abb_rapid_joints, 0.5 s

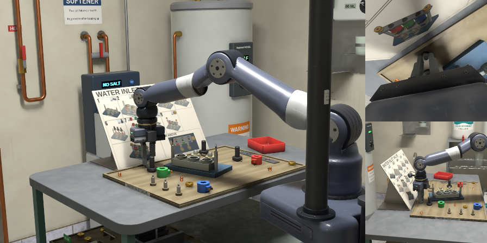R joints -28 71 33 0 76 28, 636 311 30, 0 0 -100, 0 -100 0, 16. Torso joints 544. Base. Camera -988 910 501, 90 -40 -19, -41 -91 -2
MoveAbsJ [-28.2,71.0,33.1,0.2,75.8,28.2], vmax, fine, tool0;
g_MoveTo 16.2;
Set_torso [543.6];
Set_base [0.0,0.0,0.0];

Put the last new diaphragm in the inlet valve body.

MoveAbsJ [-27.6,63.1,38.6,0.5,78.6,27.4], vmax, fine, tool0;
g_MoveTo 10.7;
